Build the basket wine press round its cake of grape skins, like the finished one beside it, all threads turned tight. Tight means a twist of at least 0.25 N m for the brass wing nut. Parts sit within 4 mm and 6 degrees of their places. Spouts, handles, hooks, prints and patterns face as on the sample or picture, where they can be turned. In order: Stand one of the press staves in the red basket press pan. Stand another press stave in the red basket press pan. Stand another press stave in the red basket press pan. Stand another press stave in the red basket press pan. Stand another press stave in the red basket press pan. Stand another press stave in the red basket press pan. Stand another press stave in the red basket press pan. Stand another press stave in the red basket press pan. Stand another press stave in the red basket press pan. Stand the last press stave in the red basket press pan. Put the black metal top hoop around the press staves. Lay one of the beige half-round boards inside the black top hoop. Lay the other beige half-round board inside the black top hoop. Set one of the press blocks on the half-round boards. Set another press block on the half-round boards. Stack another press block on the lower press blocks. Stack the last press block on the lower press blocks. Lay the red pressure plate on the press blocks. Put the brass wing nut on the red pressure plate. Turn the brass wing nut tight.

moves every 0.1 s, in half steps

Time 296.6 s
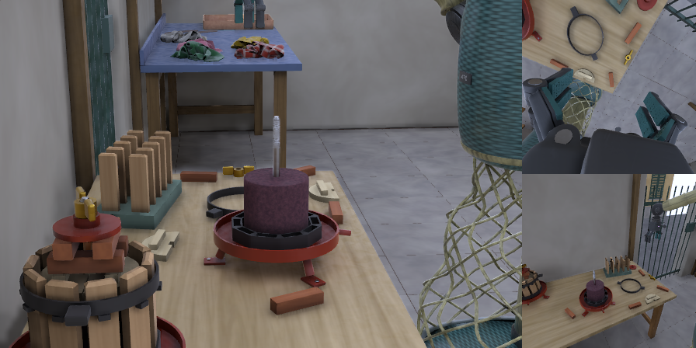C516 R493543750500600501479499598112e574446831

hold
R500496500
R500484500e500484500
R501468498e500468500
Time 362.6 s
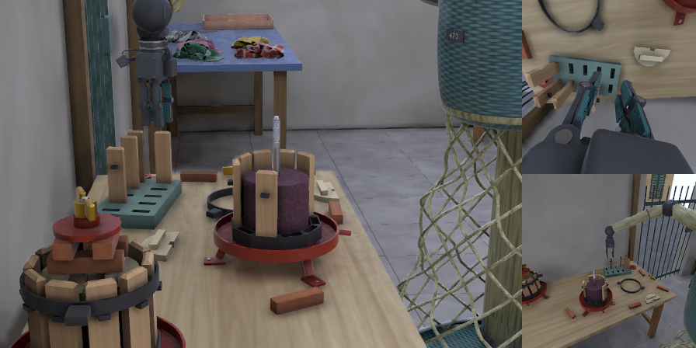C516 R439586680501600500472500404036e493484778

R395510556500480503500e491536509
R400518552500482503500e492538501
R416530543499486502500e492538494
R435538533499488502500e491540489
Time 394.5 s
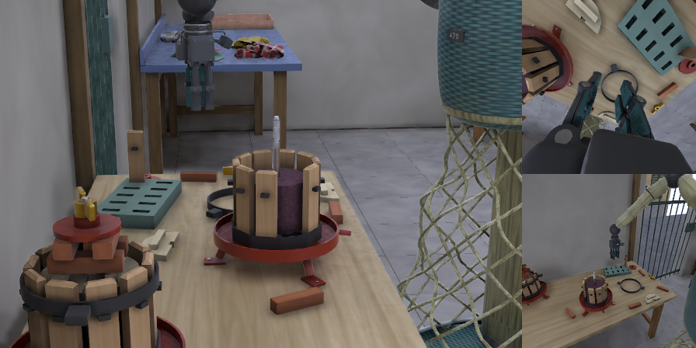C516 R464578682500600500473500596036e514439756

R419526595500526500500
R420524593500526500500
R423526592502524501500e477530547
R423526592500522503500e477534547
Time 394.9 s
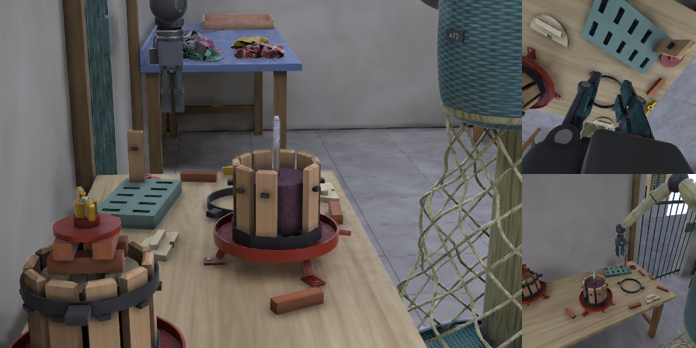C516 R447584703501600500492500600036e509446767

R419528595500522503500e478538546
R420528593502520501500e477542543
R424532588502518501500
R429534584500516500500
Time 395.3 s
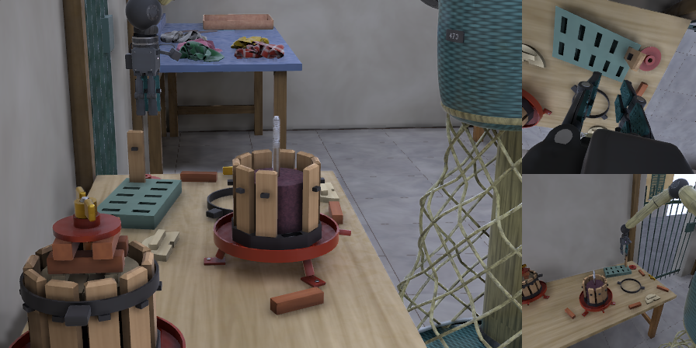C516 R429590723501600500507500600036e504455777

R444536566499512502500
R465534544500506503500
R483522520
R494508505502502501500
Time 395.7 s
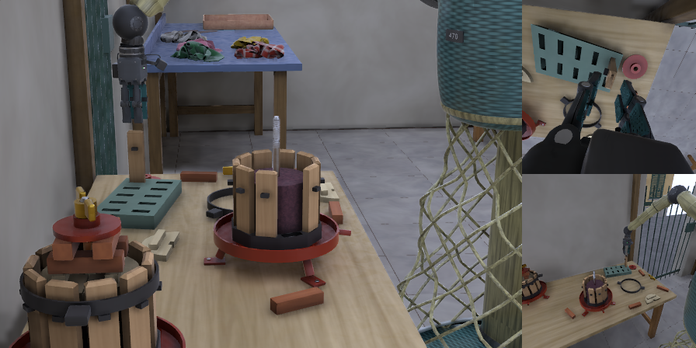C516 R420597734500600500513500599036e500463781

hold
hold
hold
hold
hold
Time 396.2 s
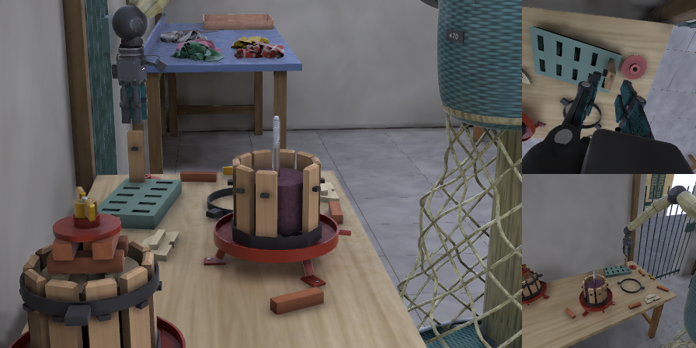C516 R420597734500600500513500599036e500463781

R502498497
hold
hold
R501500498
hold
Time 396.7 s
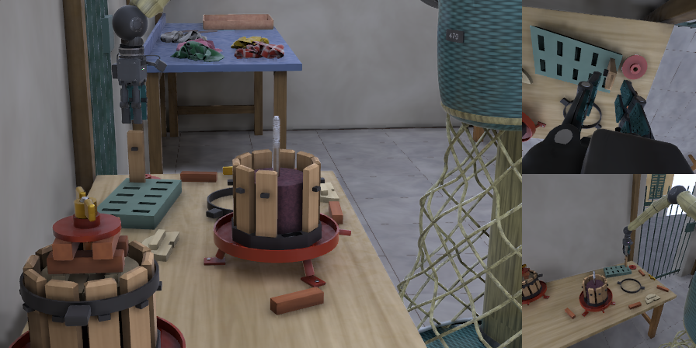C516 R420597733500600500513500599036e500463780

R501502498
R500516500
R498534503e489526502
R498546503e487532501
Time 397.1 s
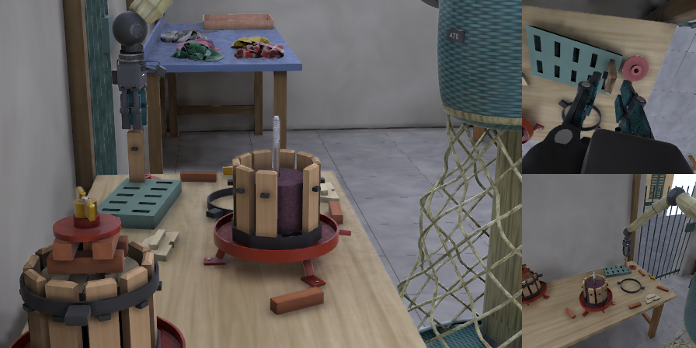C516 R420602734500600500513500599036e499466780

R500548503e486532495
R500538500
R501528498
R501514498
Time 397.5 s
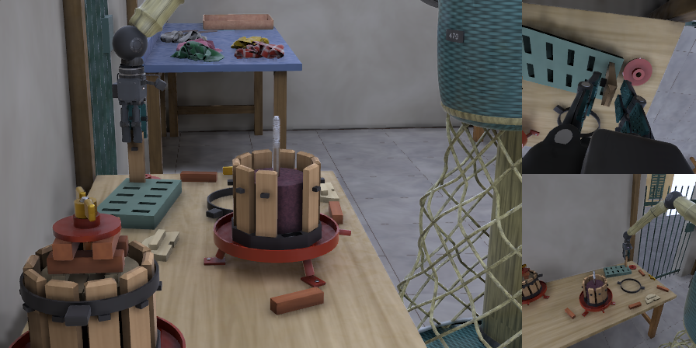C516 R420610734500600500513500599036e497471779

R503504500
hold
R503498500500500500464
hold
hold
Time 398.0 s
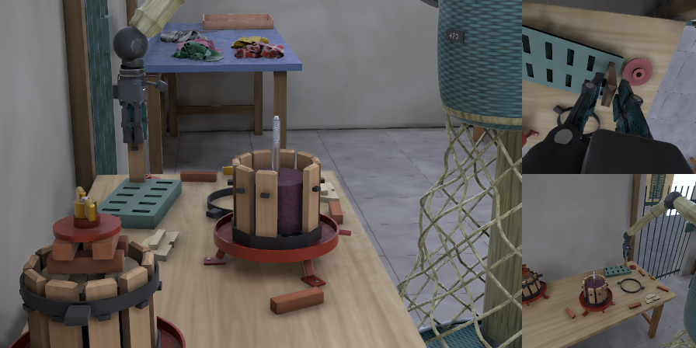C516 R420610734500600500513500599018e497472779

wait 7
R500500500
hold
hold
R500480500
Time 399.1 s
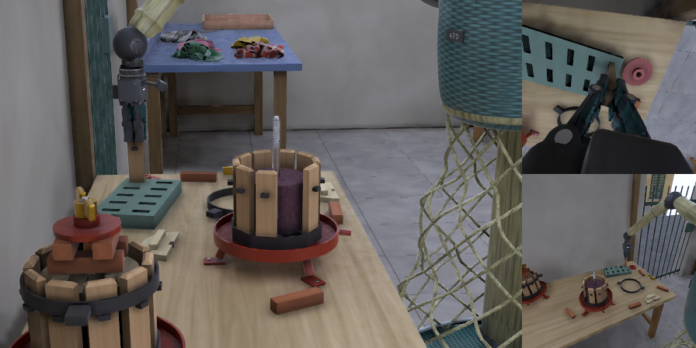C516 R420610734500600500513500599013e497472779

R501460498
R503446495
R504442488
R510444461500498500500e514466488
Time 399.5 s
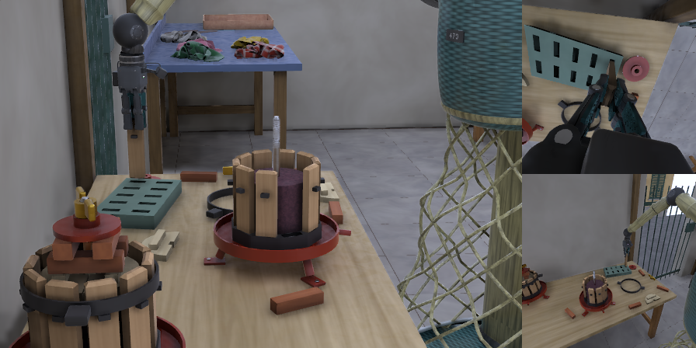C516 R420601733500600500513500599013e499465780

R517446431500496500500e512468469
R524450407502494501500e513468450
R528450390500494500500e514470439
R533452384500494500500e513476436
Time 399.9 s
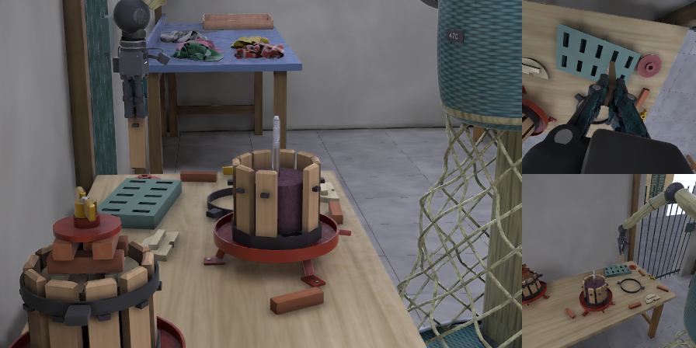C516 R425590715500600500510500600013e502458770

R530456384500492500500
R530458384500492500500
R530458384498492499500
R533456384498490499500e514490439
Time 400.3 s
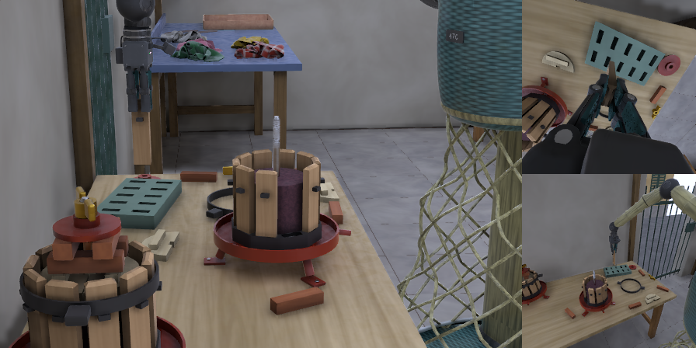C516 R431581690500600501504499600013e506454755

R534456385500490500500e514492439
R538458387500490500500
R544458389500490500500
R553456393499490502500
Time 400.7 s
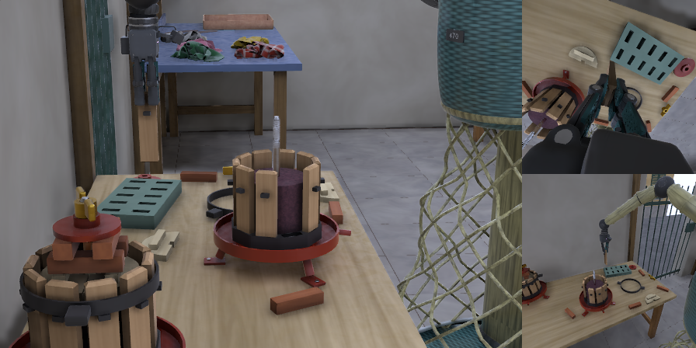C516 R440572665500600501496499600013e510452740

R563454400497490500500e528480449
R571454406498490499500e528478456
R576456412500490500500e533474457
R587458417500488500500
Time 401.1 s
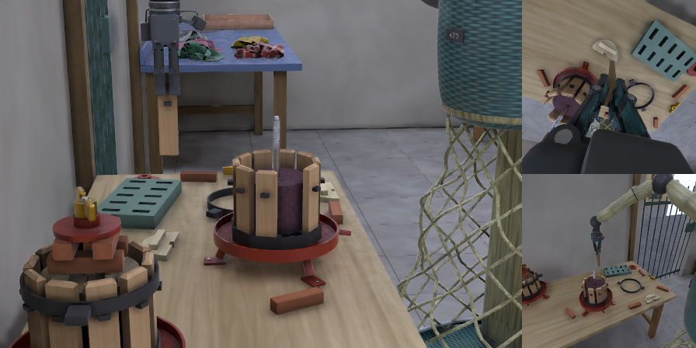C516 R454562644499600500489500599013e517446730

R594458425498488499500
R597456431498490499500
R601456436501490498500
R603458438501490498500e545466471
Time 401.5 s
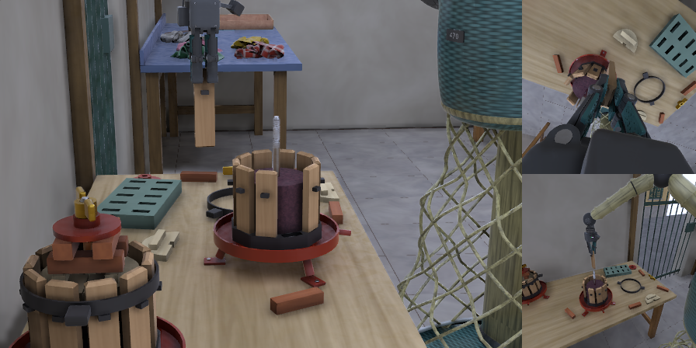C516 R476553629500600500480500598013e527437721

R601460436500490500500e543470474
R598462437498490499500
R595470442498492499500
R586486448498494499500
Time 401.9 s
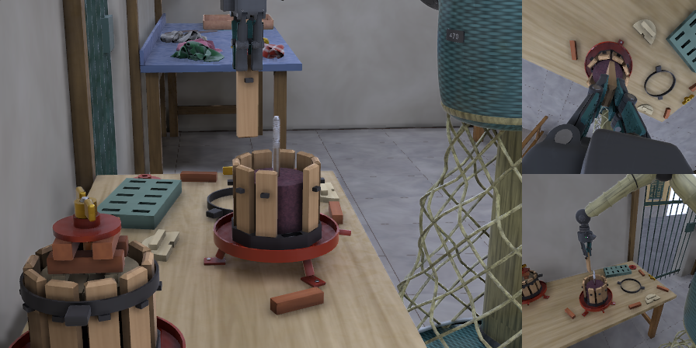C516 R497545616500600500474500596013e537431715

R577502454501494498500
R562520460501494498500e517506468
R553536466500494500500e509514470
R540556474498494499500
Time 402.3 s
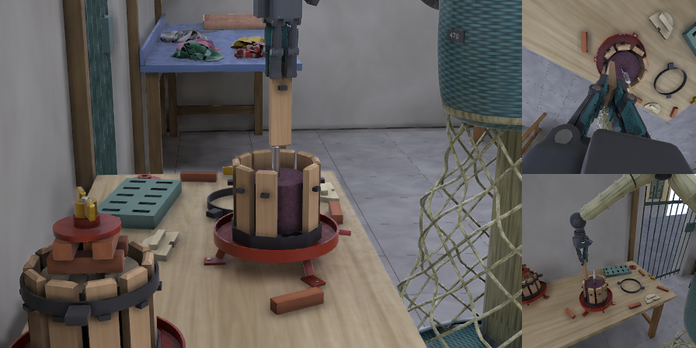C516 R511549607500600501469499595013e543432707

R531572480498494499500
R522590486500496500500
R513604492500496500500
R507610497500494500500e481554465
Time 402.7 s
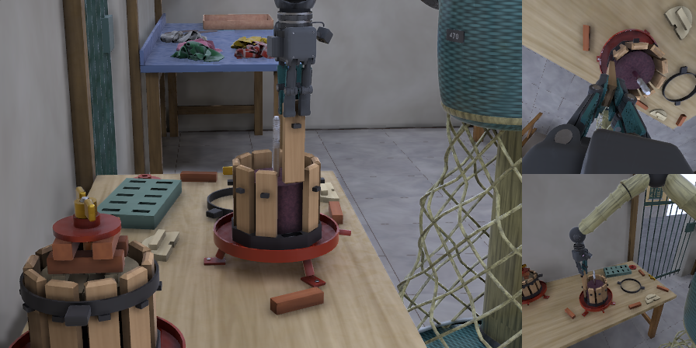C516 R516568604500600501466499594013e541440698

R502604501e479554471
R499580502499498502500e484544477
R500552500e492528484
R502524501e497514490
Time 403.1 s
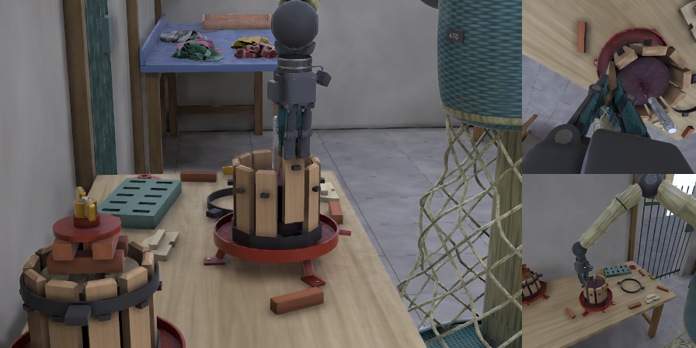C516 R517586604500600500464500593013e538450693

R502506501e500504497
hold
hold
R496512502
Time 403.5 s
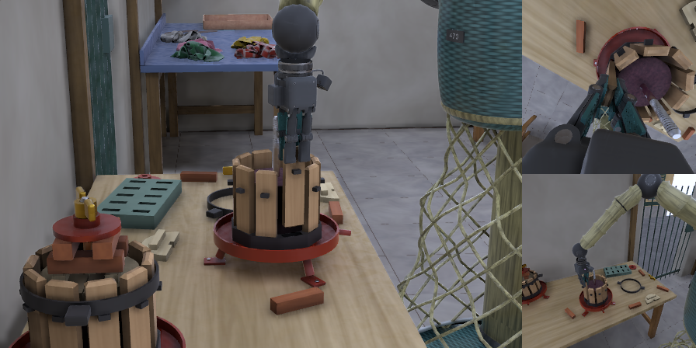C516 R517587604500600500464500593013e538451693

R495526504
R498534503
R499534502
R499530502
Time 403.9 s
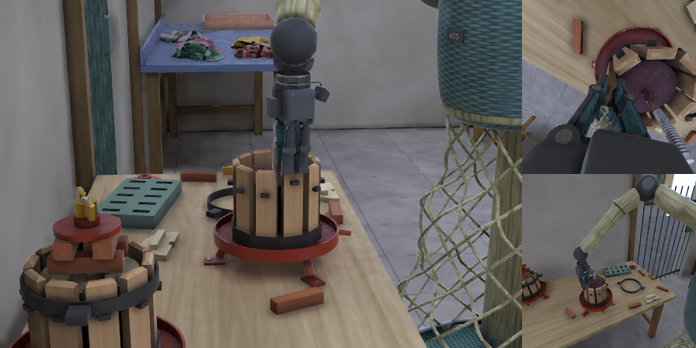C516 R516594604500600500464500593013e537454691

R500528500498498499500
R500522500
R500516500500500500500
hold
